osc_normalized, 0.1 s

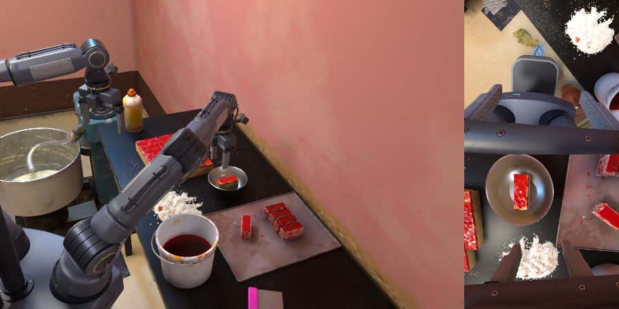R 572 -352 193, -1 0 -100, -57 -83 0, 57. L 375 -44 362, 0 0 -100, 0 -100 0, 110. Camera -533 -733 1039, 78 24 -57, 34 -94 7

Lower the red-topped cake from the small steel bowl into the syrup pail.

[0.103, -0.013, -0.103, 0.004, -0.007, -0.061, -0.03, 0.001, 0.002, 0.002, 0.000, 0.000, 0.000, -1.00]
